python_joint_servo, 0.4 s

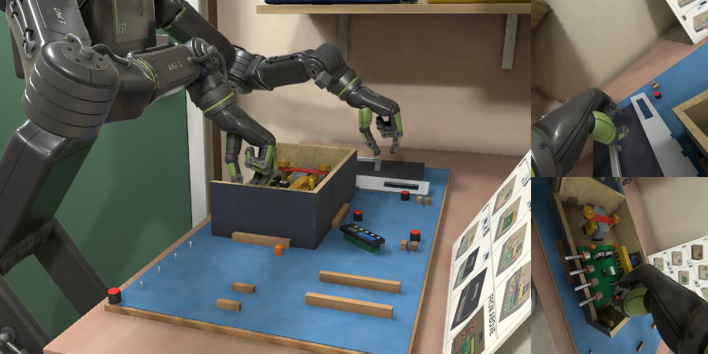R joints 51 52 -79 137 28 -85 54, 349 -164 89, -4 -24 -97, 91 39 -13, 4, tips 15 37 125, 24 56 126, 6 56 126, -10 41 60, -22 40 55. L joints 40 31 -48 95 21 -62 38, 584 139 89, 18 -3 -98, -97 17 -18, 8, tips 15 -31 124, 16 -64 125, 6 -44 74, -10 -40 66, -21 -39 60. Torso joints 445. Base. Camera 532 -1081 390, -16 94 -29, 99 16 -1
right.servo_j([0.887, 0.914, -1.387, 2.386, 0.489, -1.485, 0.946])
right.gripper.move(0.004)
right.move_thumb(0.015, 0.037, 0.125)
right.move_index(0.024, 0.056, 0.126)
right.move_middle(0.006, 0.056, 0.126)
right.move_ring(-0.010, 0.041, 0.060)
right.move_little(-0.022, 0.040, 0.055)
left.servo_j([0.702, 0.539, -0.841, 1.660, 0.373, -1.085, 0.671])
left.gripper.move(0.008)
left.move_thumb(0.015, -0.031, 0.124)
left.move_index(0.016, -0.064, 0.125)
left.move_middle(0.006, -0.044, 0.074)
left.move_ring(-0.010, -0.040, 0.066)
left.move_little(-0.021, -0.039, 0.060)
torso.move(0.445)
base.move(0.000, 0.000, 0.000)

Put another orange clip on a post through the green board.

right.servo_j([0.867, 0.913, -1.398, 2.383, 0.463, -1.477, 0.953])
right.gripper.move(0.000)
right.move_thumb(0.015, 0.043, 0.123)
right.move_index(0.023, 0.053, 0.125)
right.move_middle(0.006, 0.053, 0.124)
right.move_ring(-0.011, 0.041, 0.060)
right.move_little(-0.021, 0.040, 0.054)
left.servo_j([0.702, 0.538, -0.841, 1.659, 0.373, -1.085, 0.670])
left.move_index(0.015, -0.063, 0.125)
